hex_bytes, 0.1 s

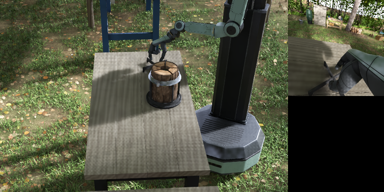R 80 1340 2250, -15 92 -37, -95 -3 31, 28, tips 19 23 149, 20 89 150, 8 52 89, -13 48 79. Base. Camera 1412, 0 59 81, 100 0 0

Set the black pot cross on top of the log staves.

7F4803804800800800C03800800800800800800800800800800800800800800800
